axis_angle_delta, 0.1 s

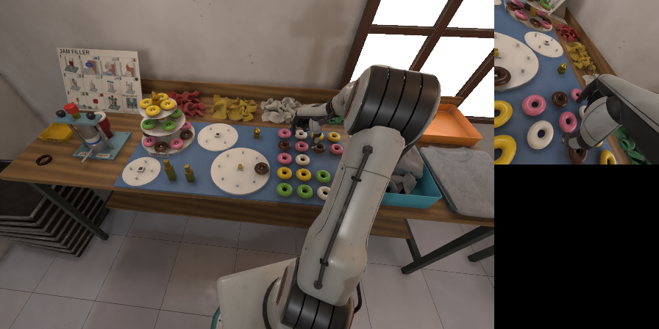R 639 -257 77, -1 2 -100, 92 39 0, 57, tips 22 13 177, 21 120 178, 9 62 105, -14 57 94, -30 55 84. Base. Camera 17 137 726, 63 -15 -76, -23 -97 0

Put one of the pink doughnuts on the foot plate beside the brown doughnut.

position: 0.3 -0.5 -0.5; rotation: -0.78 -0.50 -0.39 0.7; gripper: 5.6; thumb: 0.0 0.0 0.0; index: 0.0 0.0 0.0; middle: 0.0 0.0 0.0; ring: 0.0 0.0 0.0; little: 0.0 0.0 0.0
base: 0.0 0.0 0.0
